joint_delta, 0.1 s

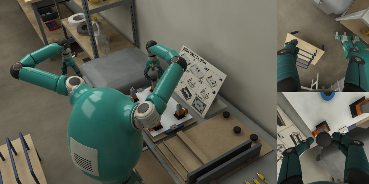R joints 115 30 -91 73 -70 81 120, 508 19 1009, 1 1 -100, -56 83 0, 51, tips 0 -34 145, 12 34 146, -12 33 147. L joints 101 135 -79 132 -66 93 -71, 221 454 1075, 0 0 -100, 0 -100 0, 126, tips 0 75 145, 12 -74 147, -12 -74 147. Torso joints 472. Base. Camera -770 -807 2158, 61 46 -64, 54 -84 -9

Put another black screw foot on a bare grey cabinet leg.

R502501501499502503499501t500500500i500500500m500500500 B500500500
